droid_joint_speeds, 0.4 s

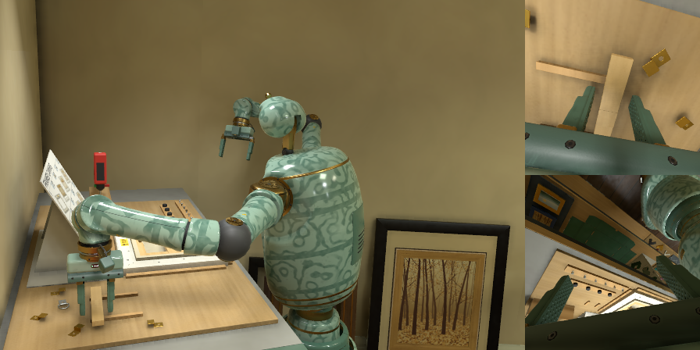R joints -5 116 38 101 -77 108 83, 451 -331 1082, 0 39 -92, -100 0 0, 110. L joints 112 100 -87 81 -136 124 66, 342 679 916, 0 0 -100, 77 64 0, 46. Torso joints 201. Base. Camera -301 1479 1450, 32 -92 -22, -94 -34 5

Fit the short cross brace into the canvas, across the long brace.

[0.00, 0.00, 0.00, 0.00, 0.00, 0.00, 0.00, 0.00, 0.00, 0.00, -0.02, 0.00, 0.02, -0.03, 0.02, 0.95, 0.000, 0.000, 0.000, 0.000]
